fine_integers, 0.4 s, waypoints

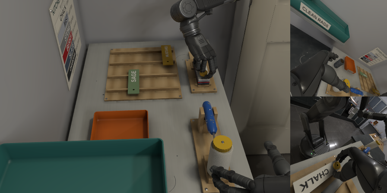R 300 -402 54, 0 0 -100, -23 97 0, 34, tips 15 22 125, 24 71 125, 7 72 125, -10 40 66, -21 39 60. L 511 77 232, -6 -94 -33, -98 -1 19, 96, tips 15 12 123, 21 -106 124, 4 -106 125, -13 -107 122, -28 -104 102. Base. Camera 809 358 721, -27 -71 -66, -93 38 -3
30016,-40213,5404,-3578,31202,10,3442,1511,2225,12482,2376,7132,12539,657,7202,12541,-980,4011,6573,-2113,3889,5953,51057,7731,23246,15195,-13188,8604,9600,1503,1196,12309,2112,-10563,12425,396,-10617,12530,-1257,-10691,12153,-2815,-10436,10223,0,0,0

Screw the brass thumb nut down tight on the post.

30036,-40191,5410,-3530,31202,4,2131,1516,3037,12484,2376,6518,12540,656,6547,12541,-986,4023,6516,-2084,3951,5884,51051,7722,23261,15187,-13197,8617,9600,1502,1195,12310,2112,-10562,12425,396,-10616,12531,-1258,-10692,12153,-2815,-10435,10223,2,-5,2
